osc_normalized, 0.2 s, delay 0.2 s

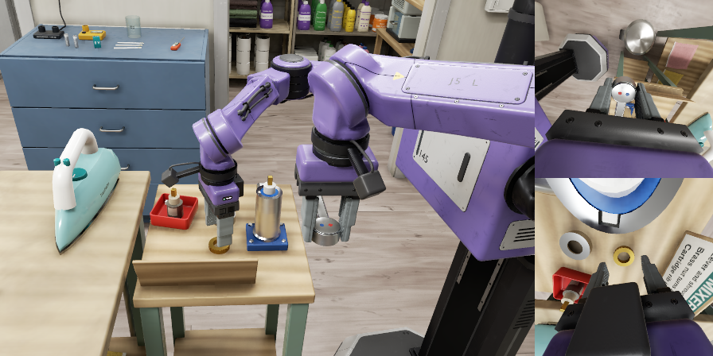R 552 -50 48, 0 0 -100, -22 98 0, 60. L 430 192 230, 0 0 -100, 99 -13 0, 41. Base. Camera 631 648 623, -20 -82 -54, -98 21 5

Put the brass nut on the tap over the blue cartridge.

[-0.001, -0.002, -0.034, 0.000, 0.000, 0.000, -0.27, 0.000, 0.000, 0.000, 0.000, 0.000, 0.000, 0.35, 0.000, 0.000, 0.000]
